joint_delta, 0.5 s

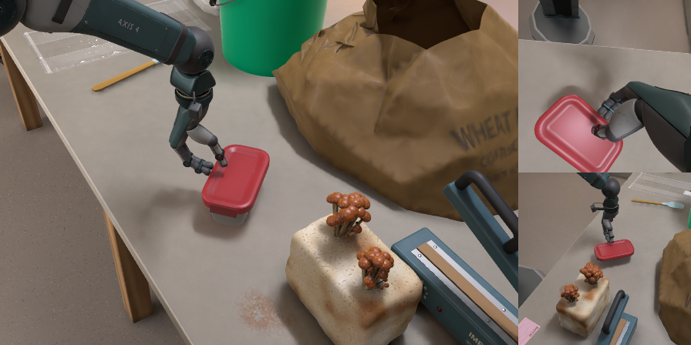R joints -5 64 65 50 -121, 690 14 83, 36 -49 -79, -45 65 -61, 22, tips 15 28 125, 21 66 125, 4 65 125. Torso joints 693. Camera 212 -624 814, 50 53 -69, 75 -66 3

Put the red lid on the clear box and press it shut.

R499473509518501499t500500500i500500500m500499500
